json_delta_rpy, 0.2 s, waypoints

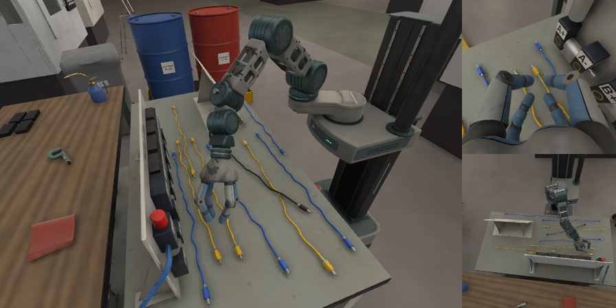R 656 274 91, 29 60 -74, 41 -78 -47, 34, tips 0 -27 158, 26 0 157, 0 27 158, -26 0 157. Base. Camera 693 653 632, -18 -74 -65, -96 28 -6

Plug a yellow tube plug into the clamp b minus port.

{"arm": {"position": {"x": 2.1, "y": 5.0, "z": -3.1}, "rotation": {"roll": 0.0, "pitch": 0.0, "yaw": 2.5}, "thumb": {"thumb_x": 0.0, "thumb_y": 0.1, "thumb_z": 0.3}, "index": {"index_x": 0.1, "index_y": 0.0, "index_z": 0.0}, "middle": {"middle_x": 0.0, "middle_y": -0.1, "middle_z": 0.0}, "ring": {"ring_x": 0.4, "ring_y": 0.0, "ring_z": -0.1}}}
